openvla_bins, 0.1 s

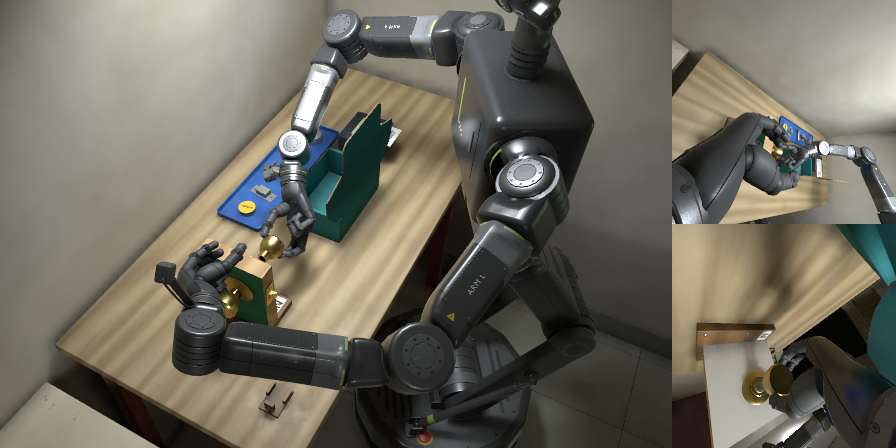R -130 40 1326, -48 66 -59, 62 72 30, 43, tips 15 18 124, 24 76 125, 6 76 125, -10 42 56, -22 42 51. L -183 44 1044, 48 -58 66, 78 -7 -62, 45, tips 15 -16 124, 23 -77 126, 6 -77 126, -10 -41 64, -22 -40 58. Base. Camera 1939, 0 -68 -74

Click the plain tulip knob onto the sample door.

128 128 128 128 128 128 76 128 128 128 128 128 128 128 128 128 128 128 128 128 128 128 128 128 128 128 128 128 120 128 128 128 128 128 128 128 128 128 128 129 129 128 128 128 128 128 128
